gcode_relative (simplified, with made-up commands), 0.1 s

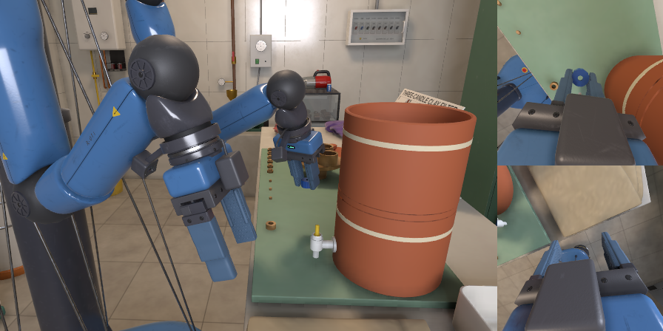R 426 -301 989, 34 -6 -94, -9 -100 3, 75. L 503 81 933, 21 28 -94, 87 -50 5, 29. Base. Camera 515 -649 1223, -19 92 -33, 98 19 -1

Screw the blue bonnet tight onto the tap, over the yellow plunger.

T2 G91 G1 X-1.2 Y-22.4 Z-0.1 A0.5 B0.7 C-2.7 S23.9
